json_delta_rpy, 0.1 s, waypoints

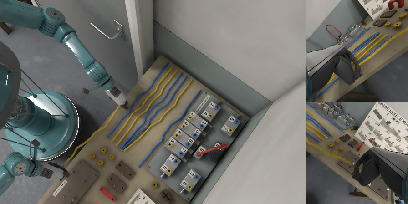R 406 -244 91, 1 21 -98, 92 -39 -8, 0, tips 17 39 106, 19 55 108, 6 45 63. L 579 80 33, 8 -9 -99, -89 45 -12, 0, tips 18 -38 106, 19 -55 108, 7 -45 63. Base. Camera 804 -236 1406, -6 25 -97, 98 19 -1

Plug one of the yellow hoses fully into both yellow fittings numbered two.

{"right": {"position": {"x": -0.3, "y": 8.2, "z": 4.9}, "rotation": {"roll": 9.9, "pitch": -1.4, "yaw": 2.4}, "thumb": {"thumb_x": 4.7, "thumb_y": 25.8, "thumb_z": -21.4}, "index": {"index_x": 7.3, "index_y": -27.1, "index_z": -24.2}, "middle": {"middle_x": 0.0, "middle_y": 0.0, "middle_z": -0.1}}, "left": {"position": {"x": 4.9, "y": 3.5, "z": 5.0}, "rotation": {"roll": -4.4, "pitch": -3.9, "yaw": 0.2}, "thumb": {"thumb_x": 5.1, "thumb_y": -27.5, "thumb_z": -22.5}, "index": {"index_x": 6.6, "index_y": 26.7, "index_z": -23.6}, "middle": {"middle_x": 0.0, "middle_y": 0.0, "middle_z": -0.2}}, "base": {"forward": -0.4, "left": 0.1, "turn_left": 0.0}}
